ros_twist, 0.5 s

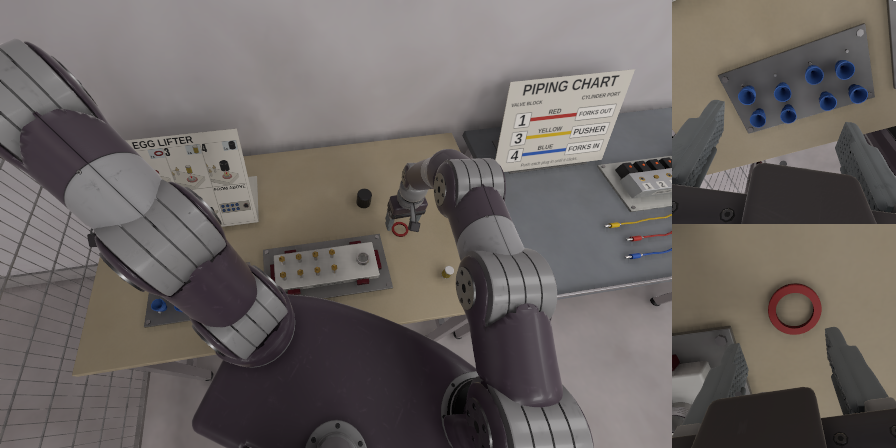R 515 11 67, -1 0 -100, 53 -85 -1, 66. L 174 529 258, 0 0 -100, 0 -100 0, 94. Base. Camera 5 27 891, 46 18 -87, 36 -93 0

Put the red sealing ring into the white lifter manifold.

right_twist: {linear: {x: 0.021, y: -0.010, z: -0.005}, angular: {x: 0.00, y: 0.00, z: 0.00}}
right_gripper: {position: 0.066}
left_twist: {linear: {x: -0.001, y: 0.001, z: 0.000}, angular: {x: 0.00, y: 0.00, z: 0.00}}
left_gripper: {position: 0.094}
cmd_vel: {linear: {x: 0.000, y: 0.000}, angular: {z: 0.000}}
